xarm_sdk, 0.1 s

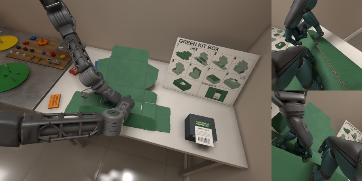R 524 6 855, 4 24 -97, 12 96 25, 29, tips 16 17 107, 16 78 108, 6 43 74, -10 40 66. L 449 30 799, 0 0 -100, -100 0 0, 31, tips 16 -16 107, 16 -79 108, 6 -44 74, -10 -40 66. Base. Camera 617 -318 1455, -10 60 -79, 97 24 7
right.set_servo_cartesian([524.0, 6.4, 855.1, 165.7, 0.3, 172.7])
right.set_gripper_position(257)
right.move_thumb(15.7, 16.7, 106.6)
right.move_index(15.8, 78.1, 108.0)
right.move_middle(6.2, 43.3, 74.4)
right.move_ring(-9.8, 40.3, 66.0)
left.set_servo_cartesian([449.2, 30.4, 799.4, -179.8, -0.3, -89.8])
left.set_gripper_position(272)
left.move_thumb(15.6, -15.7, 106.9)
left.move_index(15.9, -79.0, 107.5)
left.move_middle(6.2, -43.9, 74.4)
left.move_ring(-10.1, -40.2, 65.7)
base.move(0.0, 0.0, 0.0)

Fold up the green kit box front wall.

right.set_servo_cartesian([523.5, -16.7, 863.0, 167.1, 0.4, 172.7])
right.set_gripper_position(249)
right.move_thumb(15.3, 16.6, 106.2)
right.move_index(15.7, 78.1, 107.9)
right.move_middle(6.2, 43.3, 74.1)
right.move_ring(-9.5, 40.3, 66.2)
left.set_servo_cartesian([443.5, 32.1, 789.6, -179.9, 0.1, -89.6])
left.set_gripper_position(299)
left.move_thumb(16.7, -12.7, 107.1)
left.move_index(14.9, -79.9, 108.2)
left.move_middle(6.1, -43.2, 74.9)
left.move_ring(-9.3, -40.2, 65.8)
base.move(0.1, 0.1, 0.0)
